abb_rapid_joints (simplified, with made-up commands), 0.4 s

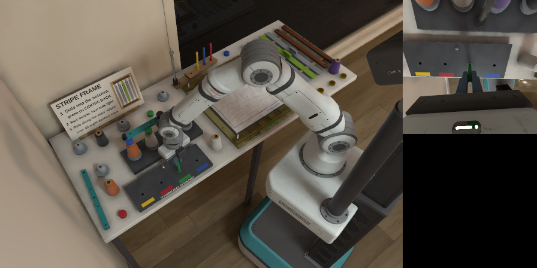R joints -42 37 104 0 39 45, 456 352 905, -1 0 -100, -7 -100 0, 9. Torso joints 529. Base. Camera -84 731 1998, 42 -40 -82, -72 -69 -4
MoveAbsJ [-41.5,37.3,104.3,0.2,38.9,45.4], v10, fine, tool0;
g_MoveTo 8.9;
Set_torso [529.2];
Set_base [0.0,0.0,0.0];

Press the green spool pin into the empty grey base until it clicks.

MoveAbsJ [-41.5,37.6,104.7,0.2,38.0,45.4], v10, fine, tool0;
g_MoveTo 0.2;
